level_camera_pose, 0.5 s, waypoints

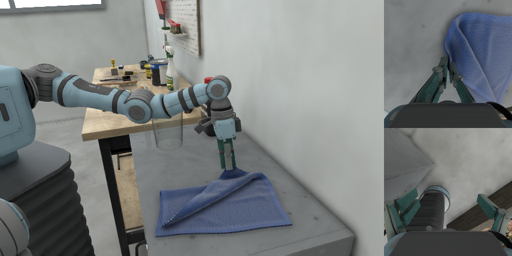R -210 426 201, 0 100 0, -49 0 -87, 120. L 87 442 722, 10 99 -10, 7 -10 -99, 4. Camera 1391, -2 41 91, 100 5 0
R448606300500600500451500413120 L522610430510599490507490401004

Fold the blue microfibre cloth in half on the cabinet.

R447606300 L531591410531592475517468407006
